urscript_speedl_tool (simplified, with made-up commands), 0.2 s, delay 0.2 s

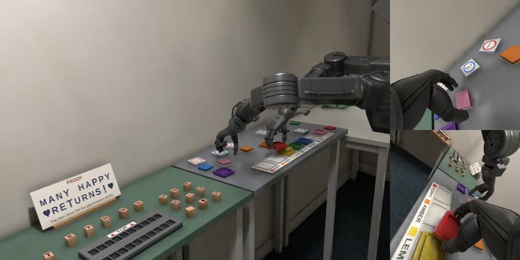R 308 494 1394, 1 100 0, -88 1 -47, 53, tips 13 6 104, 20 72 105, 5 71 105, -9 36 47, -18 35 43. L 106 498 1345, 1 100 0, 77 -1 -64, 52, tips 13 -7 104, 20 -71 105, 5 -71 105, -9 -34 56, -18 -33 50. Base. Camera 555, -1 29 96, 100 5 0

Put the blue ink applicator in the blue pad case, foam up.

right: speedl(in_tool([0.063, 0.159, 0.032, 0.01, 0.01, -0.44]), a=5)
right: rq_move(134)
right: set_thumb([0.000, 0.000, 0.000])
right: set_index([0.000, 0.000, 0.000])
right: set_middle([0.000, 0.000, 0.000])
right: set_ring([0.000, 0.000, 0.000])
right: set_little([0.000, 0.000, 0.000])
left: speedl(in_tool([-0.118, -0.047, 0.032, 0.01, 0.00, -0.02]), a=5)
left: rq_move(91)
left: set_thumb([0.000, 0.000, 0.000])
left: set_index([0.000, 0.000, 0.000])
left: set_middle([0.000, 0.000, 0.000])
left: set_ring([0.000, 0.000, 0.000])
left: set_little([0.000, 0.000, 0.000])
set_base([0.000, 0.000, 0.00])
